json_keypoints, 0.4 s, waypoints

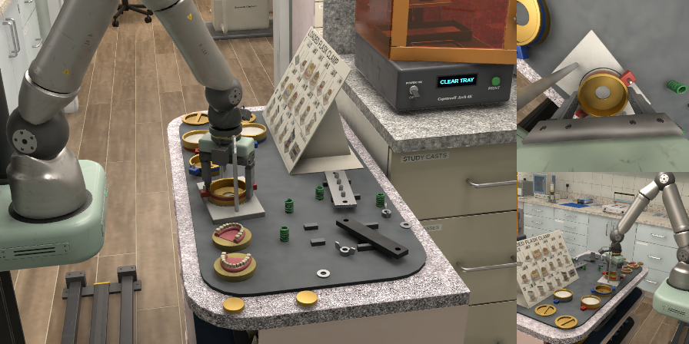R 408 51 39, 0 0 -100, 87 -50 0, 87. Base. Camera 283 -1300 741, 13 89 -44, 99 -15 -3
{"arm": {"points": [408.2, 51.4, 159.4, 361.6, 77.5, 39.4, 454.6, 24.4, 39.5]}, "base": [0.0, 0.0, 0.000]}

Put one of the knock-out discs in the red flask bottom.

{"arm": {"points": [408.6, 51.5, 159.1, 355.2, 81.4, 39.2, 461.1, 20.7, 39.0]}, "base": [0.0, -1.0, 0.000]}
